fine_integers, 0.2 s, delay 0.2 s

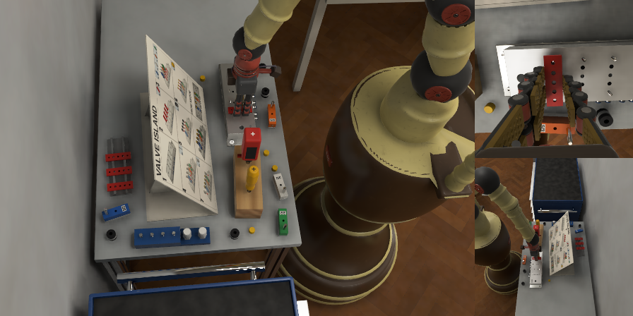R 441 -163 76, 0 0 -100, 0 -100 0, 22. Base. Camera 616 617 1280, -11 -45 -89, -99 10 7
44069,-16261,7631,-31385,-49,-39,2161,0,0,0

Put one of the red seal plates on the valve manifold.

43978,-16293,7252,-31411,-46,-63,1790,-1,3,0
